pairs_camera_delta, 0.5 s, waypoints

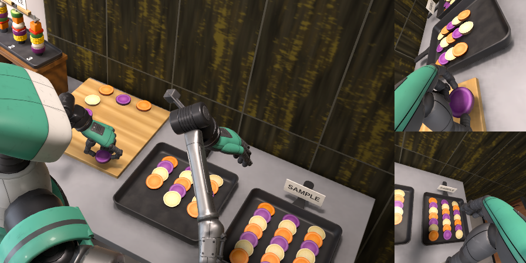R 46 75 1216, -10 72 68, 85 -30 44, 96, tips 15 -12 123, 21 106 124, 4 106 125, -13 107 122, -28 104 102. L -293 81 1655, -8 65 76, -99 -16 4, 31, tips 15 -15 110, 16 -77 110, 6 -45 63, -10 -43 56, -22 -42 51. Base. Camera 1278, 10 -72 -68

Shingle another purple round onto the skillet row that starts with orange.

R: position x=+0 y=+0 z=+0 | L: position x=+118 y=+61 z=-32 rotation rx=+4.6 ry=+6.2 rz=+2.3 grip=-15 thumb thumb_x=+0 thumb_y=-6 thumb_z=-1 index index_x=+1 index_y=+5 index_z=-1 middle middle_x=+0 middle_y=+1 middle_z=+0 ring ring_x=+0 ring_y=+0 ring_z=+0 little little_x=+1 little_y=+0 little_z=+0 | base forward=+0 left=+0 turn_left=+0.0
